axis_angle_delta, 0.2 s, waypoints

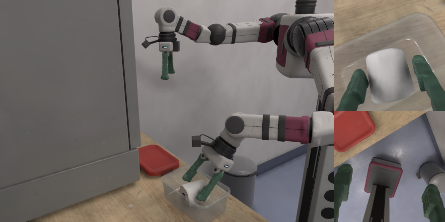R 525 58 302, 0 0 -100, 0 -100 0, 100. L 374 425 60, 54 22 -81, 59 -79 17, 66. Camera 301 1064 506, 21 -92 -33, -98 -22 -3

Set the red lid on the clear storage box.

right position: 0.0 0.0 0.0
left position: 0.3 -0.3 4.2; rotation: -0.98 -0.20 0.00 0.5; gripper: 3.3
